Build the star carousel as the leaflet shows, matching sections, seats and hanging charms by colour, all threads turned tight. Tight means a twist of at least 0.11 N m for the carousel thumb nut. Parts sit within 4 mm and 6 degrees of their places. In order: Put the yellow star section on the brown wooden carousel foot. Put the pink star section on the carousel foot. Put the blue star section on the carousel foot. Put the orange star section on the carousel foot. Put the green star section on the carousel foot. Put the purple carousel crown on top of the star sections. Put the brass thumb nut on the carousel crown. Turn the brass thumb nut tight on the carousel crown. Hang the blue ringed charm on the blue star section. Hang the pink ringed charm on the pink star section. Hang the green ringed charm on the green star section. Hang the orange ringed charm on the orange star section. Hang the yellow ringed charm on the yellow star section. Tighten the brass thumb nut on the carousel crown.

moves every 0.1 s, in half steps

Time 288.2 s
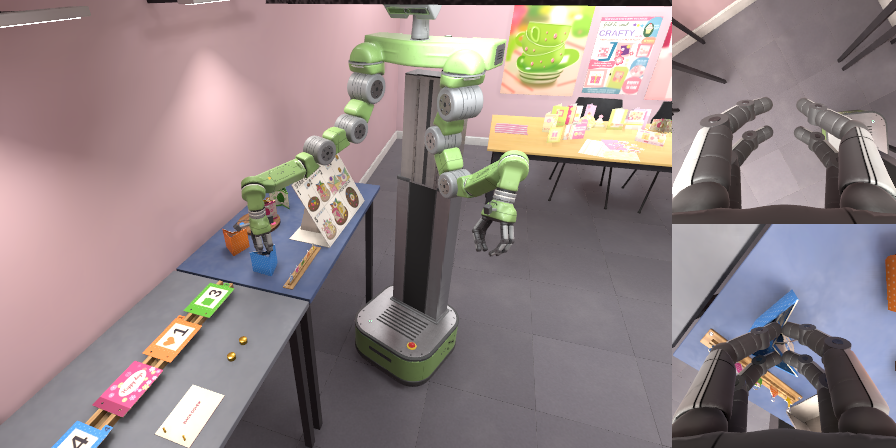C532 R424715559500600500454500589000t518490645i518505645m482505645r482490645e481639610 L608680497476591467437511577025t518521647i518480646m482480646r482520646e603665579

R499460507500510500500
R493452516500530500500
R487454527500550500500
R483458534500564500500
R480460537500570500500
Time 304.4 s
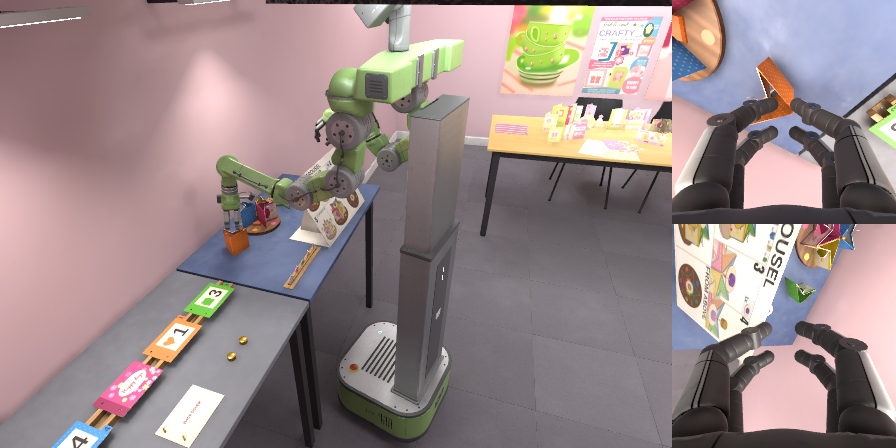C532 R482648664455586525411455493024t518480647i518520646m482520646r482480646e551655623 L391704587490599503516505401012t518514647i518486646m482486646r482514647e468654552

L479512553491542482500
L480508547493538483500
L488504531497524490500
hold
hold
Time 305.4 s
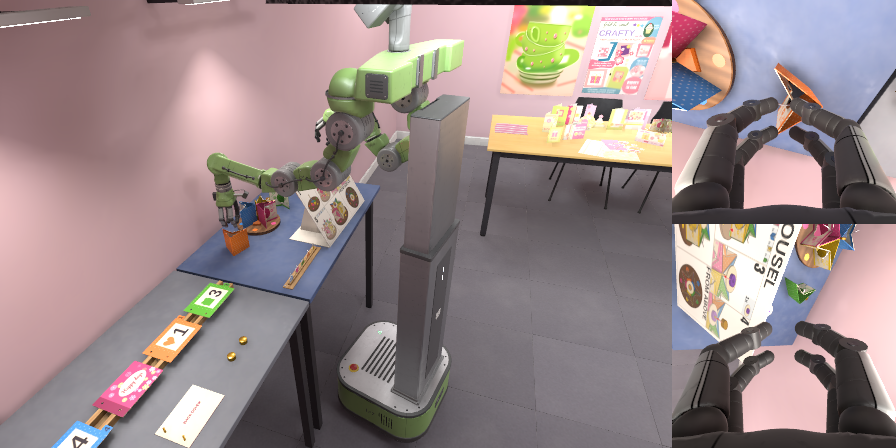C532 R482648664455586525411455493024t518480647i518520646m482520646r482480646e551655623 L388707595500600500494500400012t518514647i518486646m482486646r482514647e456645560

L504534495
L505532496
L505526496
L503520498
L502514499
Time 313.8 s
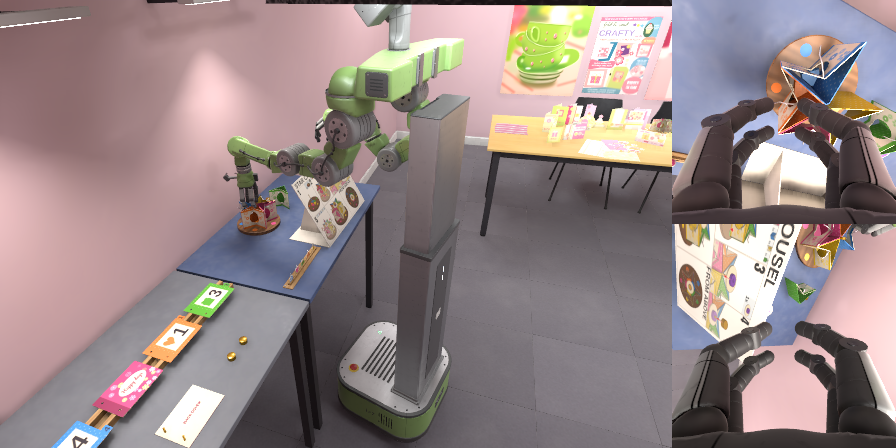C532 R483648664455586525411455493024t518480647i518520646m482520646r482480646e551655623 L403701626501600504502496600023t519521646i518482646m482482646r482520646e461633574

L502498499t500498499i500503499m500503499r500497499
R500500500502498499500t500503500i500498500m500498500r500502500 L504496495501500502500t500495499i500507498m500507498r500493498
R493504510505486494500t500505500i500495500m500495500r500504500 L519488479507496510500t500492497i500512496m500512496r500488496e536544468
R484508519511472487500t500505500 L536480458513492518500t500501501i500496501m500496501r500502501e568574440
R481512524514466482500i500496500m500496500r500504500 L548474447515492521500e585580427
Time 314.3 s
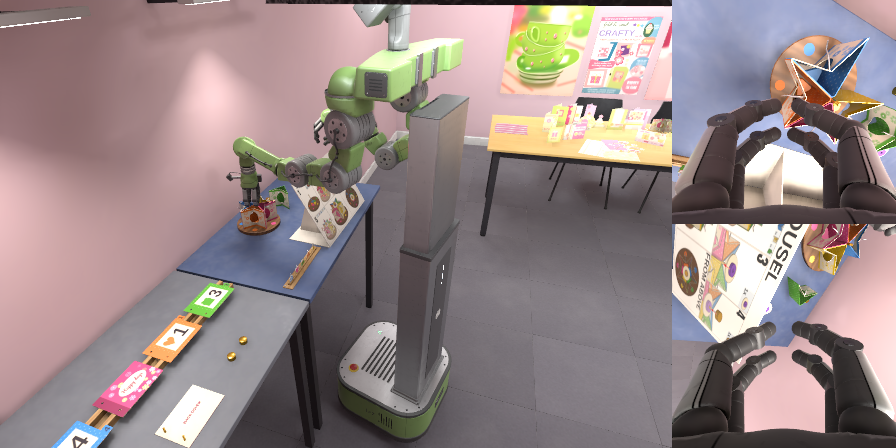C532 R480649667457587524410462479015t518485647i518516646m482516646r482483646e549654625 L407698621493599510499490600013t519516645i518487644m482487644r482514644e468641567

R476514528516458478500t500504499i500495499m500495499r500505499 L557468439517488523500
R467518536519450476500t500501500i500499500m500499500r500502500 L567464429519484523500
R469522543521442475500 L571458421520478520500
R479524543521438475500 L573456417516474515500
R496522538521438477500t500499500 L574454418513470508500
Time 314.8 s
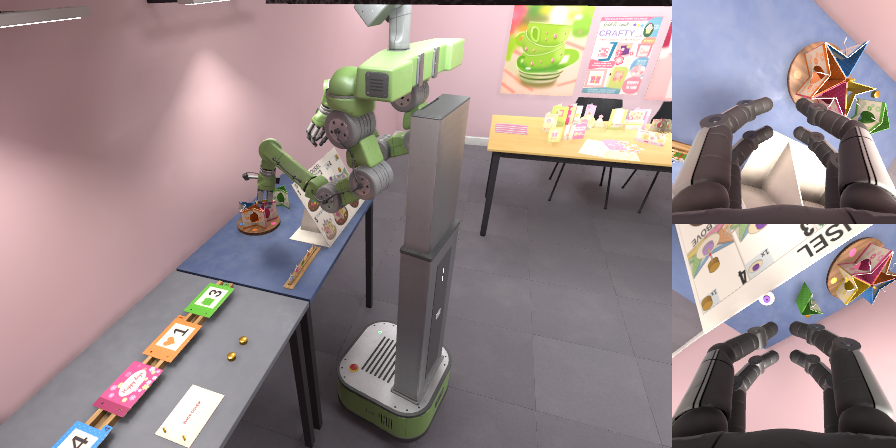C532 R473655677467592520426488434012t518486647i518514646m482514646r482486646e542648630 L423688602473594522485473595024t519520647i518480646m482480646r482520646e495654545

R509520533519438479500 L576454417508468501500
R527512527519442479500 L572456422506468495500
R546506518519446481500 L565460430502470493500
R544500510513460488500 L555466440498474491500
R525498504505480494500 L546470448498478491500
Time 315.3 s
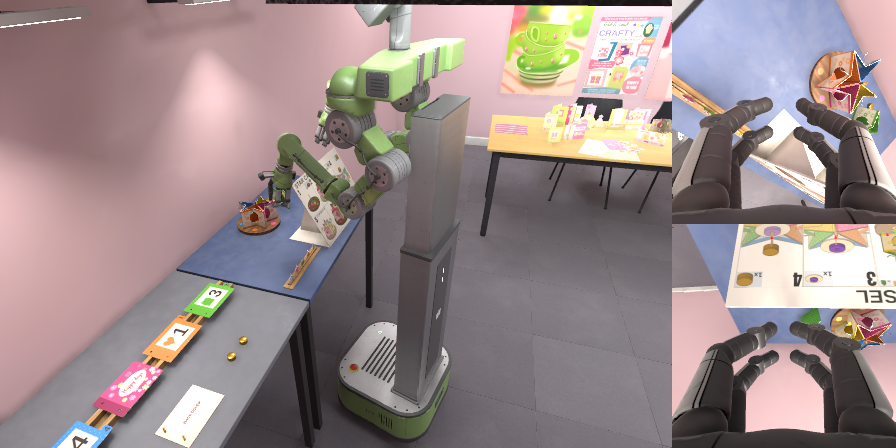C532 R481657682472594520461508408012t518486647i518514646m482514646r482486646e546645631 L439677585470594519461470587024t519520647i518480646m482480646r482520646e512652531

L531480465497484492500e516494488
L514492482
L502498496499496498500
hold
Re508490491
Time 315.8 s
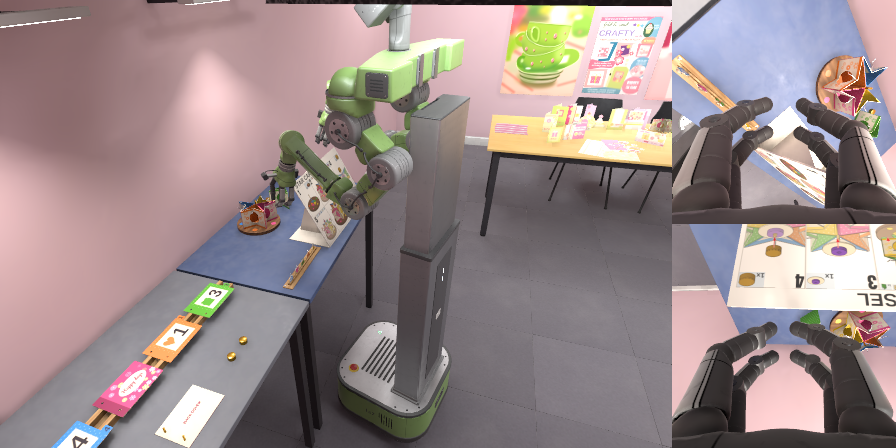C532 R481658683473594519462508408012t518486647i518514646m482514646r482486646e546644631 L442676582472594516455472585024t519520647i518480646m482480646r482520646e514652529

Re507488492 Le500502500
hold
hold
hold
hold
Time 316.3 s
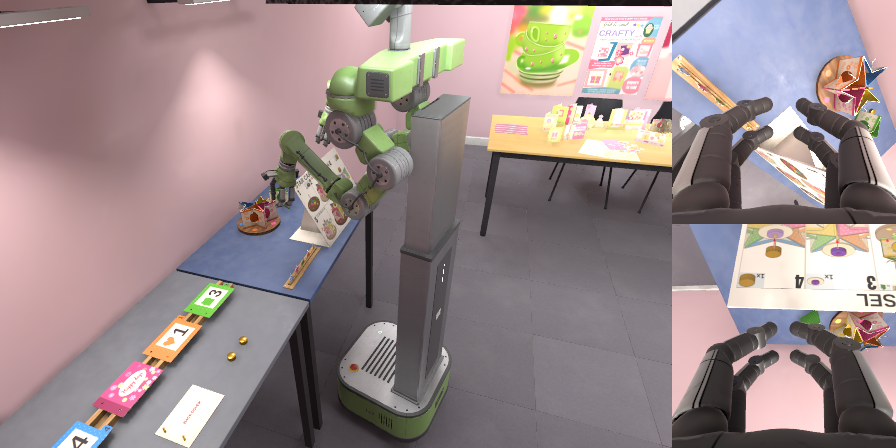C532 R481657682473594519462508408012t518486647i518514646m482514646r482486646e547643630 L442676581471594516455472585024t519520647i518480646m482480646r482520646e514652529

hold
R503500500
R503500500
hold
hold
hold
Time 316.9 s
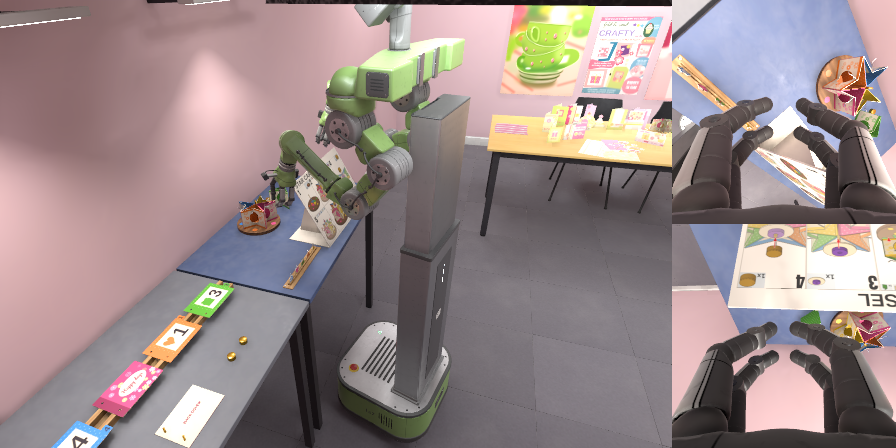C532 R481658683473594519462508408012t518486647i518514646m482514646r482486646e547643630 L442676581472594516455472585024t519520647i518480646m482480646r482520646e514652529

B500499501
B499497502
B498493505
B497488508
B496483511
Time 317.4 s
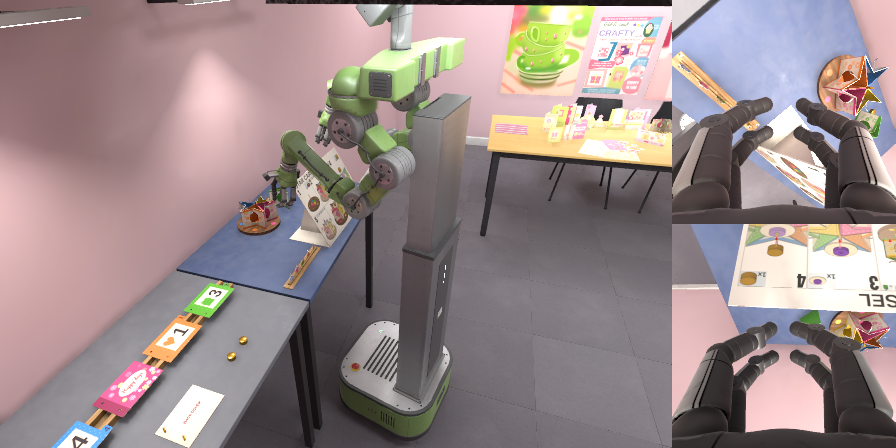C532 R481658683473594519463508407012t518486647i518514646m482514646r482486646e548643632 L444676581471594516454472584024t519520647i518480646m482480646r482520646e517652531

B495479513
B495476515
B494472518
B493468521
B492465523
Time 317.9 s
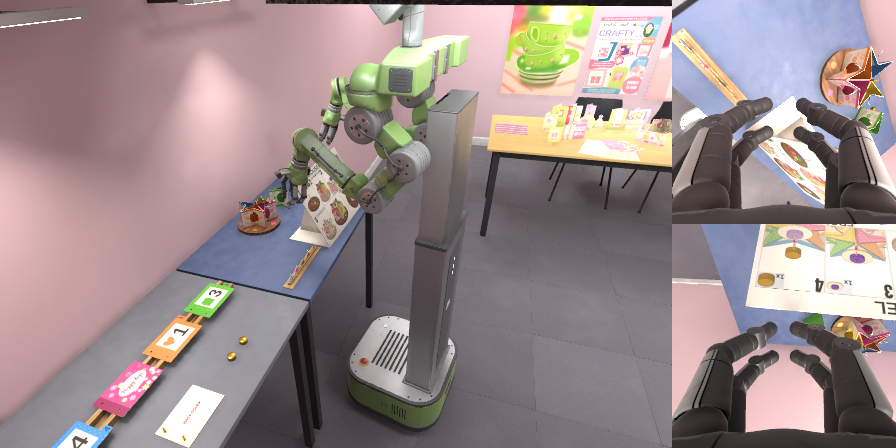C532 R484658689471594517469508405012t518486647i518514646m482514646r482486646e553643641 L453676585470594514449472581024t519520647i518480646m482480646r482520646e528652538

B491461525
B491458527
B490454530
B490451532
B489447534
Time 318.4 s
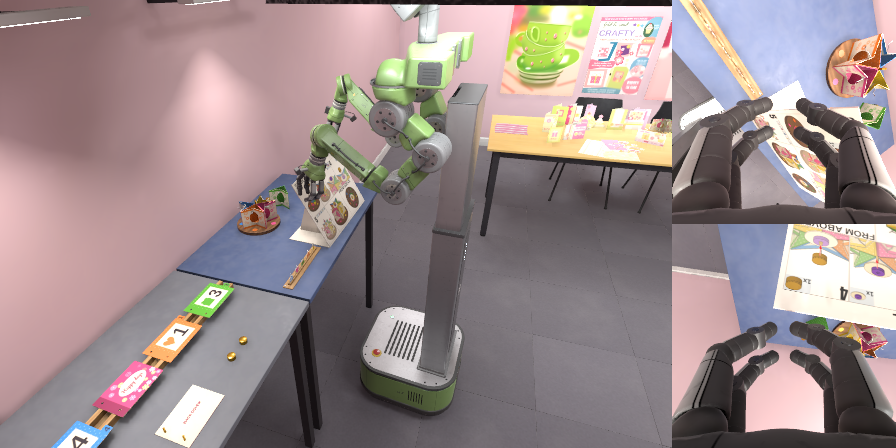C532 R489658698470594514479508402012t518486647i518514646m482514646r482486646e562643657 L468676591469594511440472575024t519520647i518480646m482480646r482520646e547652552

B489445536
B488442538
B487440539
B487437540
B487436542
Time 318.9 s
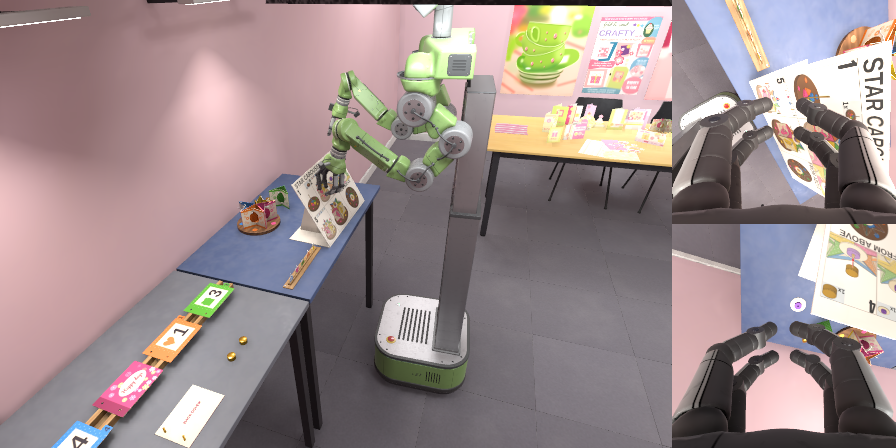C532 R492658711468594510493508401012t518486647i518514646m482514646r482486646e570643679 L487676602468594507431472566024t519520647i518480646m482480646r482520646e570652574

B487434543
B486432544
B486430545
B486429546
B486428547
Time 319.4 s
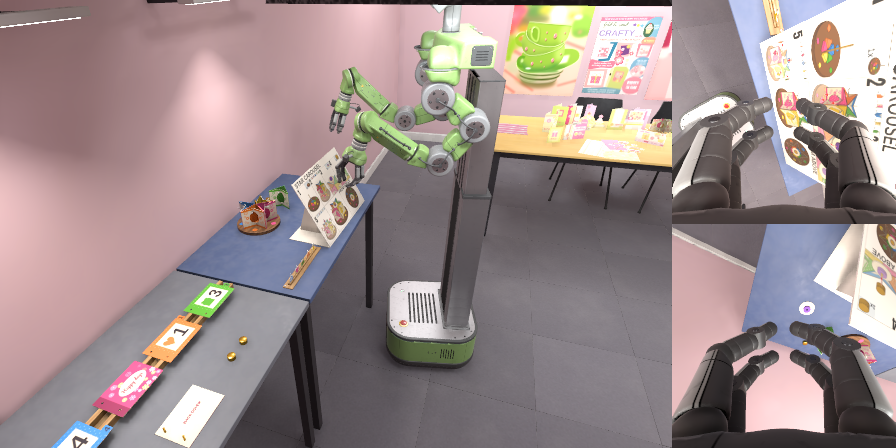C532 R494658726467594504509508401012t518486647i518514646m482514646r482486646e576643707 L507676618467594501421472554024t519520647i518480646m482480646r482520646e593652603

B485428546
B485427547
B486427547
B486427547
B486428547
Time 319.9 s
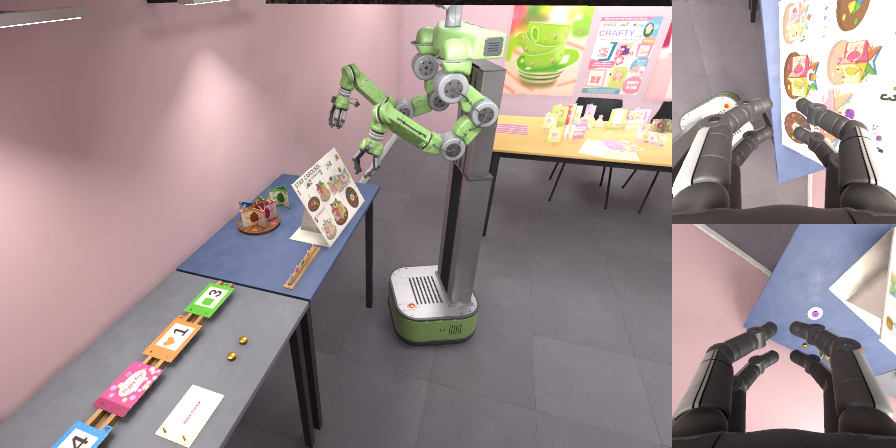C532 R494658742467594499526508404012t518486647i518514646m482514646r482486646e577643737 L524676638467594496413472540024t519520647i518480646m482480646r482520646e611652637

B485428547
B486429546
B486429546
B486431545
B486433544
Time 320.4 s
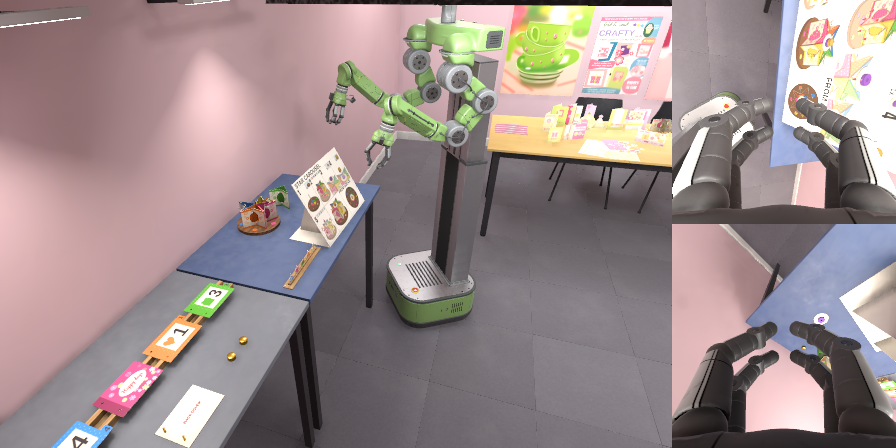C532 R490658757467594493541508409012t518486647i518514646m482514646r482486646e574643766 L537676659469594490407472525024t519520647i518480646m482480646r482520646e624652673

B487434542
B487436541
B487438540
B488441539
B489443537
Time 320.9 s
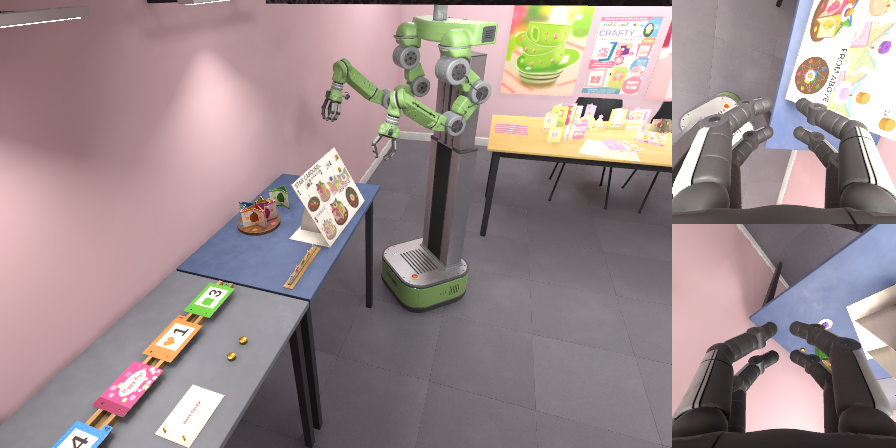C532 R485658770469594488554508416012t518486647i518514646m482514646r482486646e566643791 L546676680470594486405472512024t519520647i518480646m482480646r482520646e630652707

B489446535
B489449533
B489452531
B490456529
B491459527
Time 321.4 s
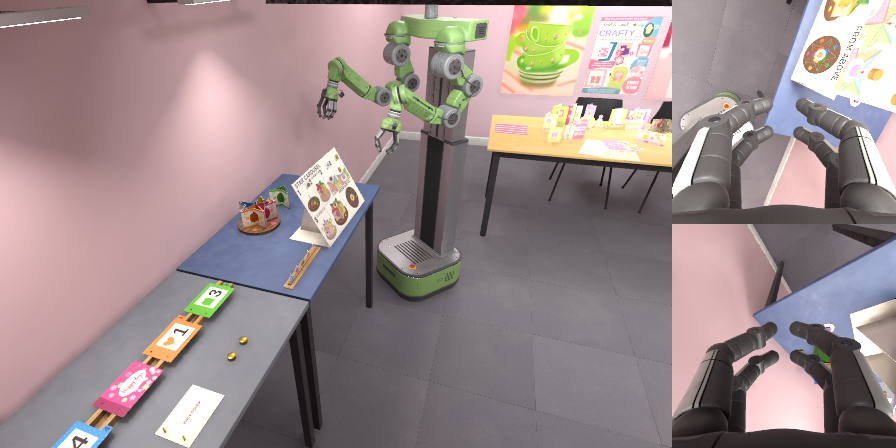C532 R480658780470594485563508423012t518486647i518514646m482514646r482486646e558643811 L551676697472594482404472501024t519520647i518480646m482480646r482520646e631652734

B492462525
B492465522
B493470519
B494474517
B495478515
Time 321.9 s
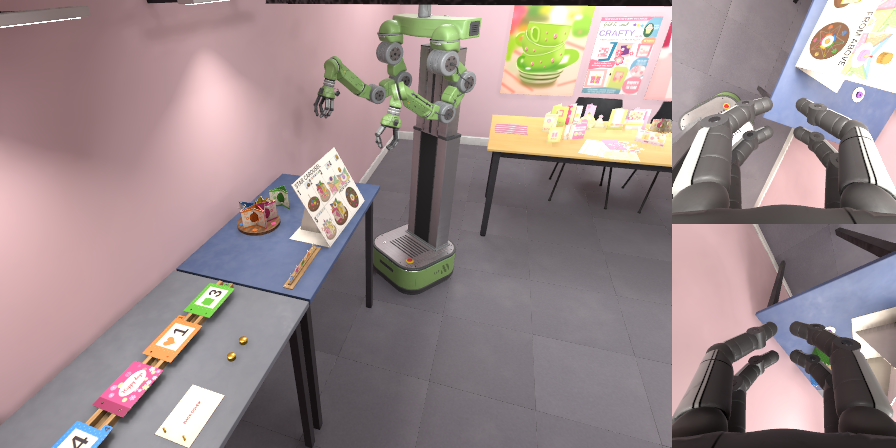C532 R476658786471594483569508428012t518486647i518514646m482514646r482486646e551643823 L553676708474594480404472494024t519520647i518480646m482480646r482520646e630652752

B496482512
B497486509
B498490507
B498493504
hold
